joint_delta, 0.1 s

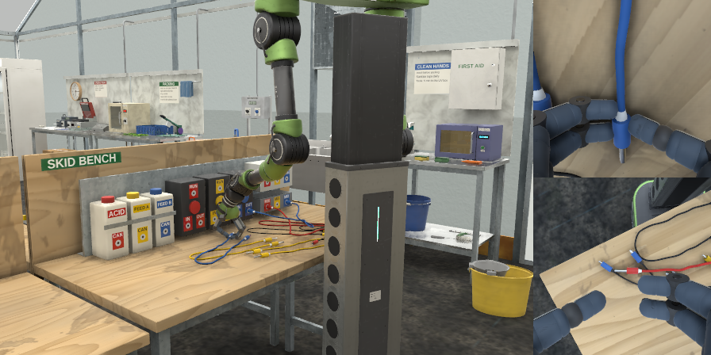R joints 9 -21 123 -43 -104 -114, 262 -330 203, -25 0 -97, 0 100 0, 27, tips 0 -23 130, 12 22 130, -12 22 130. L joints 3 -17 86 -31 -40 -117, 372 256 -2, 6 -12 -99, 71 70 -5, 8, tips 0 13 126, 12 -11 129, -12 -13 130. Torso joints 830. Base. Camera -1368 1048 546, 87 -47 -16, -48 -88 0

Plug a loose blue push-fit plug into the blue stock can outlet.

R499501501500498499499t500500499i500500500m500500500 L502502489502506500492t500487493i500511496m500513493 B500500500
